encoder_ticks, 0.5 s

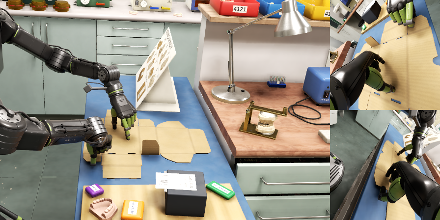R joints 64 53 -89 96 112 -42 -61, 430 -148 9, 2 13 -99, 11 99 13, 19, tips 17 22 107, 17 69 107, 6 43 74, -10 40 66, -21 39 60. L joints 48 23 -58 85 57 -60 -15, 525 29 16, 6 2 -100, -49 87 -1, 56, tips 15 3 125, 14 -92 126, 6 -44 73, -10 -41 65, -21 -39 59. Torso joints 439. Base. Camera 457 -1359 778, 15 89 -43, 99 -13 8
2773,2651,1034,3139,3318,1574,1348,19,17,22,107,17,69,107,6,43,74,-10,40,66,-21,39,60,2599,2315,1390,3012,2697,1370,1879,56,15,3,125,14,-92,126,6,-44,73,-10,-41,65,-21,-39,59,439,0,0,2048

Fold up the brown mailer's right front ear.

2793,2650,1034,3160,3306,1568,1386,4,18,27,105,17,69,107,7,44,75,-10,40,66,-21,39,60,2595,2304,1375,2982,2689,1365,1874,56,15,2,124,15,-95,125,6,-44,73,-10,-41,64,-21,-40,59,438,0,0,2048
